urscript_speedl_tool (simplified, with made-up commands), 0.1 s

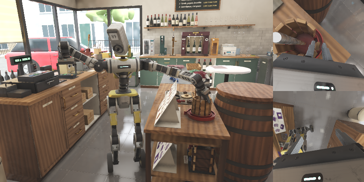R -525 270 1416, 0 100 0, -98 0 -18, 110. L 530 487 1367, 50 85 16, 31 0 -95, 24. Base. Camera 645, -1 28 96, 100 2 0

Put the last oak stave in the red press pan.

right: speedl(in_tool([0.000, 0.000, 0.000, 0.00, 0.00, 0.00]), a=5)
right: rq_move(0)
left: speedl(in_tool([0.103, -0.026, -0.106, 0.00, 0.00, 0.00]), a=5)
left: rq_move(200)
set_base([0.000, 0.000, 0.00])
